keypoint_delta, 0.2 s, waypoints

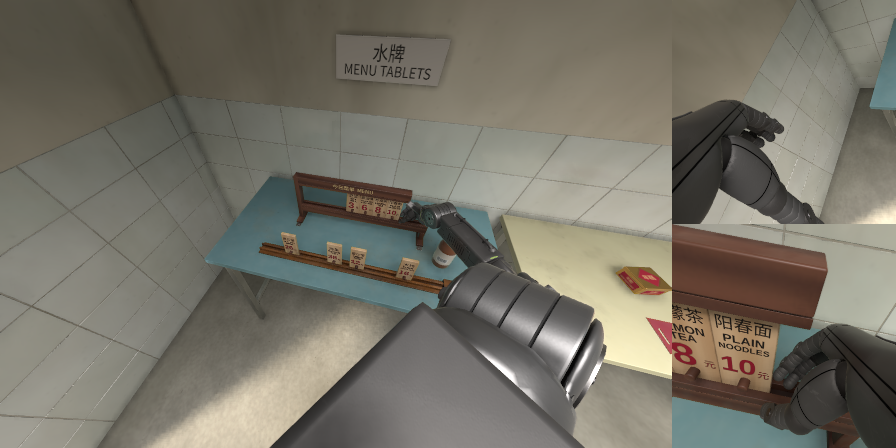R 250 601 594, -48 85 22, 42 0 91, 23, tips 13 22 104, 18 57 105, 3 57 105, -11 57 102, -24 59 91. L -434 127 64, 0 100 0, 62 0 -78, 81, tips 13 10 103, 18 -89 104, 3 -90 105, -11 -90 102, -24 -88 86. Base. Head -39 47. Camera 718, 0 73 68, 100 0 0

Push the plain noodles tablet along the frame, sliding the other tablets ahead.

R500501500497499495501499503t500499500i500500500m500500500r500500500l500500500 L500500500500500500500500500 B500500501 E502499
